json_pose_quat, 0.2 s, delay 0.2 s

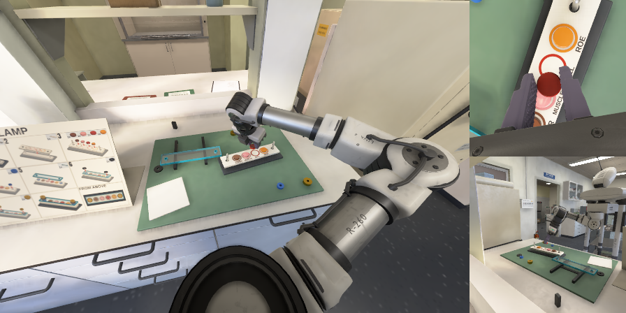R 734 -50 100, 36 -26 -90, -58 -82 0, 26. Base. Head 3 46. Camera 251 4 517, 70 3 -71, 5 -100 0
{"arm": {"position": [0.734, -0.050, 0.100], "rotation": [0.070, 0.929, -0.294, 0.214], "gripper": 0.026}, "base": [0.000, 0.000, 0.000], "head": [0.047, 0.795]}

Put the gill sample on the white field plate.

{"arm": {"position": [0.746, -0.063, 0.065], "rotation": [0.072, 0.924, -0.307, 0.217], "gripper": 0.025}, "head": [0.050, 0.795]}
